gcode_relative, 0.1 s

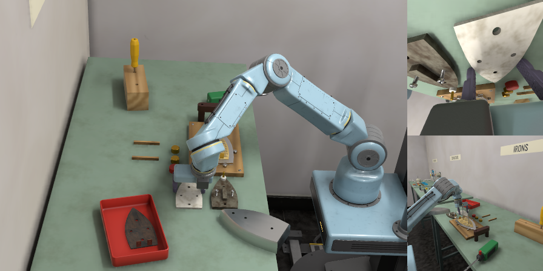R 570 208 15, 0 -28 -96, 100 0 0, 66. Base. Camera 659 1634 1165, -5 -83 -56, -100 2 6

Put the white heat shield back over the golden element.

G91 G1 X0.0 Y0.0 Z0.0 A0.0 B0.0 C0.0 S56.5
